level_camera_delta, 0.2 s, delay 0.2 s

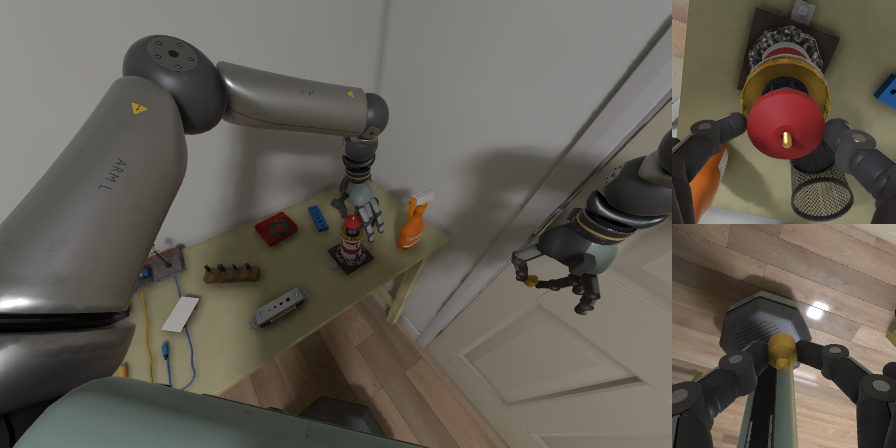R 399 405 232, 0 100 0, 85 0 -52, 13, tips 0 -17 144, 23 78 146, 0 13 145, -23 77 145. L 51 460 458, 0 100 0, -74 0 67, 51, tips 0 36 145, 23 -79 145, 0 -32 147, -23 -79 145. Base. Head 10 46. Camera 639, 0 72 69, 100 0 0

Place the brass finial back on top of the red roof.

R500500500500500500487t500515494i500501499m500477489r500500500 L500496500500500500508t500504500i500488493m500495500r500487493 B500500500 E499500
